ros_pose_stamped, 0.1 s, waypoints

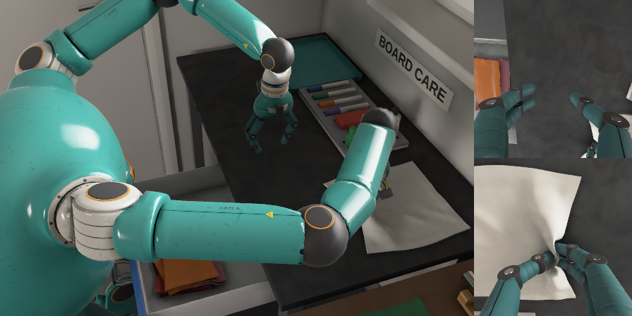R 626 -258 825, 5 -1 -100, -99 17 -5, 0, tips 0 -7 142, 12 9 145, -12 9 145. L 517 -33 890, -1 0 -100, 99 -17 -1, 54, tips 0 36 146, 12 -35 147, -12 -35 147. Base. Camera 56 -749 1622, 34 65 -68, 89 -46 -1
right_pose: {position: {x: 0.6258, y: -0.2583, z: 0.8255}, orientation: {x: -0.645, y: 0.764, z: -0.016, w: 0.016}}
right_gripper: {position: 0.0000}
right_thumb: {thumb_x: 0.0000, thumb_y: -0.0066, thumb_z: 0.1422}
right_index: {index_x: 0.0115, index_y: 0.0089, index_z: 0.1450}
right_middle: {middle_x: -0.0115, middle_y: 0.0092, middle_z: 0.1450}
left_pose: {position: {x: 0.5169, y: -0.0327, z: 0.8902}, orientation: {x: -0.764, y: -0.645, z: 0.006, w: 0.005}}
left_gripper: {position: 0.0544}
left_thumb: {thumb_x: 0.0000, thumb_y: 0.0361, thumb_z: 0.1458}
left_index: {index_x: 0.0115, index_y: -0.0354, index_z: 0.1471}
left_middle: {middle_x: -0.0115, middle_y: -0.0354, middle_z: 0.1469}
base: {forward: 0.0000, left: 0.0000, turn_left: 0.000}

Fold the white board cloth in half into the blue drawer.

right_pose: {position: {x: 0.6122, y: -0.2557, z: 0.8255}, orientation: {x: -0.646, y: 0.764, z: -0.010, w: 0.011}}
right_thumb: {thumb_x: 0.0000, thumb_y: 0.0085, thumb_z: 0.1341}
right_index: {index_x: 0.0115, index_y: -0.0046, index_z: 0.1386}
right_middle: {middle_x: -0.0115, middle_y: -0.0058, middle_z: 0.1390}
left_pose: {position: {x: 0.5168, y: -0.0321, z: 0.8900}, orientation: {x: -0.764, y: -0.645, z: 0.005, w: 0.005}}
left_gripper: {position: 0.0550}
left_thumb: {thumb_x: 0.0000, thumb_y: 0.0357, thumb_z: 0.1459}
left_index: {index_x: 0.0115, index_y: -0.0358, index_z: 0.1471}
left_middle: {middle_x: -0.0115, middle_y: -0.0357, middle_z: 0.1469}
base: {forward: -0.0005, left: 0.0001, turn_left: 0.000}
